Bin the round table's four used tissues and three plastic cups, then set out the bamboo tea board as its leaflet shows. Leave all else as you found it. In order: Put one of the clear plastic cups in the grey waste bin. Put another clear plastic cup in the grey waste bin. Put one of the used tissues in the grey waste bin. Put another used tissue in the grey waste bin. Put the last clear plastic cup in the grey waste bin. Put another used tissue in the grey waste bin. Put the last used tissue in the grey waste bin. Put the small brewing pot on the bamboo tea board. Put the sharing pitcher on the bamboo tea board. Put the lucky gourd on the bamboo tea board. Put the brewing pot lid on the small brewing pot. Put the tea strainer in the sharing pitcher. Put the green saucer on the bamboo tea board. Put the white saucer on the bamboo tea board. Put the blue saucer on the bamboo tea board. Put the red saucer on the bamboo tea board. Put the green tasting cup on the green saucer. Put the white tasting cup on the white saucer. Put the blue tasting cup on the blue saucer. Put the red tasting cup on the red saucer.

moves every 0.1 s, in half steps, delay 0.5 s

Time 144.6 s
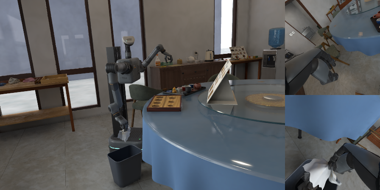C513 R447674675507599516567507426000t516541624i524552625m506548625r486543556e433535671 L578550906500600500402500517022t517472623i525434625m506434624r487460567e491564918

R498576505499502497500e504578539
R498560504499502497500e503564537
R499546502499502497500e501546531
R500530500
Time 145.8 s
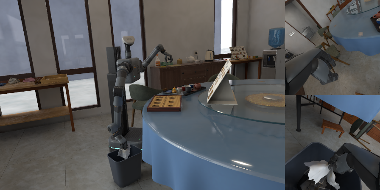C513 R443719682514598514564502423000t516541624i524552625m506548625r486543556e440587685 L578550907500600500402500517022t517472623i525434625m506434624r487460567e491564918

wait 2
Rt507539477i498479489m500482487r500500501
Rt504523488i499490495m500493493r500499504
Rt501499497i501506499m500510498r500497507
Rt501487500i501513500m500517500r500499506
Rt500484501i501514500m500517501r500500506
Rr500500504
Rt500495500i500503500m500503500
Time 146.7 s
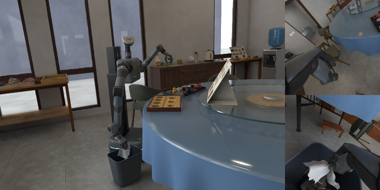C513 R443719682514598514564502423000t516541624i524552625m506548625r486542557e440587685 L578550907500600500402500517022t517472623i525434625m506434624r487460567e491564918

Rt500499500
R500490500t500497500i500503500m500503500
R501470498499498502500t500491500i501509500m500509500
R503446497499496502500t500486500i501514500m500514500
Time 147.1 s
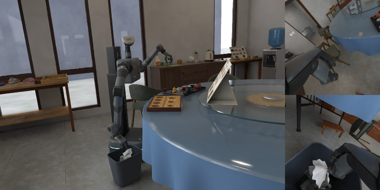C513 R443719682514598514564502423019t517530623i525565625m506565624r487541565e440587685 L578550907500600500402500517022t517472623i525434625m506434624r487460567e491564918

R506426496499494502500t500483500i502516500m500516500
R510410493500494504500t500482500i502517500m500517500e505410454
R513394486501494507500t500482500i502517500m500517500e503388455
R517382481502492505500m500512500e491370463
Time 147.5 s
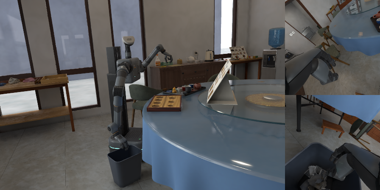C513 R443717682514598514564502423026t517525623i525568625m506569624r487540566e440587684 L578550907500600500402500517022t517472623i525434625m506434624r487460567e491564918

R521376477502492505500e475358478
R525374470502492505500e464352497
R529372460503490503500
R532376458505492504500
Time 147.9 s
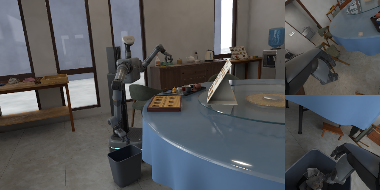C513 R445697680509599514567504426073t517502624i528592625m506592625r487540566e440565673 L578550906500600500401500517022t517472623i525434625m506434624r487460567e491564918

R535378452505492504500
R537380448505492502500
R538382445505494502500
R542386442505494502500
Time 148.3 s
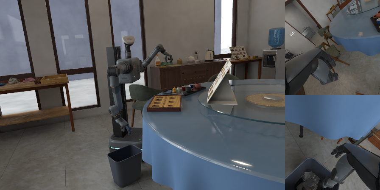C513 R449669674505599515571507430085t517496623i528597625m506598625r487540566e433533672 L578550907500600500401500517022t517472623i525434625m506434624r487460567e491564918

R546388437505494502500
R548392438505494502500
R553394441505492502500e462488540
R561394448504490500500e472498527
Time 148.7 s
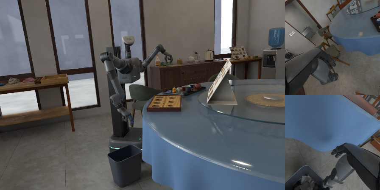C513 R456646664501598518574511434085t517496623i528597625m506598625r487540566e423513681 L578550907500600500401500517022t517472623i525434625m506434624r487460567e491564918

R568394461505488498500e484502515
R577398476503484497500e492504503
R587406493503482497500
R596416511502480496500
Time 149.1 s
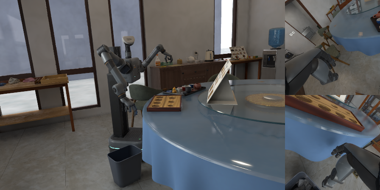C513 R466622651498598521577515438085t517496623i528597625m506598625r487540566e415500694 L578550907500600500402500517022t517472623i525434625m506434624r487460567e491564918

R602428531500476496500
R603438549499474493500
R605452565499474493500
R602466575497474492500
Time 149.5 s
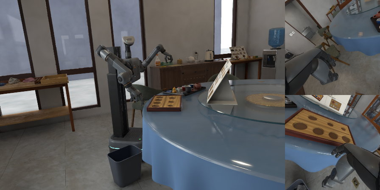C513 R484597644497597524584516448086t517496623i528597625m506598625r487540566e411500698 L578550907500600500402500517022t517472623i525434625m506434624r487460567e491564918

R599478582498474490500
R597484590498474490500
R596488594495474491500
R596492594495476491500
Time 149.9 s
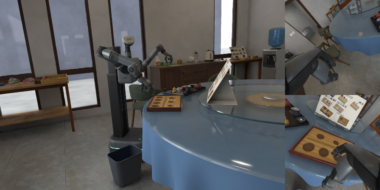C513 R507583653496597522593512465086t517496623i528597625m506598625r487540566e414502693 L578550907500600500402500517022t517472623i525434625m506434624r487460567e491564918

R594494593495476491500
R594494593494476493500
R595494591494478493500
R597492592494478493500
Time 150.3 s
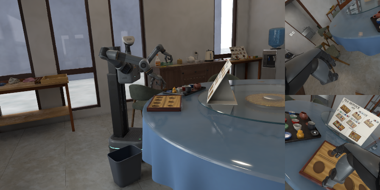C513 R526579670497598519598506482086t517496623i528597625m506598625r487540566e419505688 L578550907500600500401500517022t517472623i525434625m506434624r487460567e491564918

R597492592494480493500
R599494591494482495500e623574481
R599496591493482497500
R598498588493486497500
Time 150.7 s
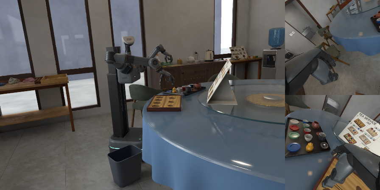C513 R547577690499599515600501500086t517496623i528597625m506598625r487540566e432513677 L578550907500600500402500517022t517472623i525434625m506434624r487460567e491564918

R597502586492490499500
R592500579492492499500
R581500569494496499500
R570498558494498499500e582500546
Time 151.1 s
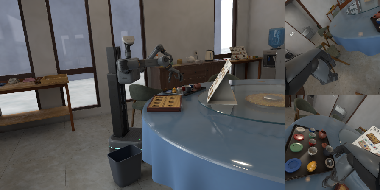C513 R571576712500600509599498517086t517496623i528597625m506598625r487540566e463534670 L578550906500600500402500517022t517472623i525434625m506434624r487460567e491564918

R559498549494498499500
R545494540496498500500
R530492531496498498500
R518490519
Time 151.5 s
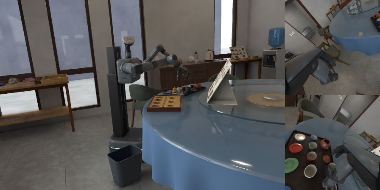C513 R589575728500600504597499523085t517496623i528597625m506598625r487540566e484541675 L579550907500600500401500517022t517472623i525434625m506434624r487460567e491564918

R507494508
R501498503500500500500
hold
hold
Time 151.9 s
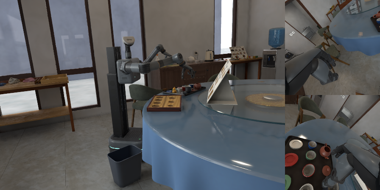C513 R602574739500600500597500524085t517496623i528597625m506598625r487540566e501540687 L579550907500600500401500517022t517472623i525434625m506434624r487460567e491564918

R498496499e498496499 L500496500e498496499
R498484499e498484499 L500484500e498484499
R500468500e500468500 L498468499e498468499
R500458500e500458500 L498458499e498458499
R500456500e500454500 L500456500e500454500
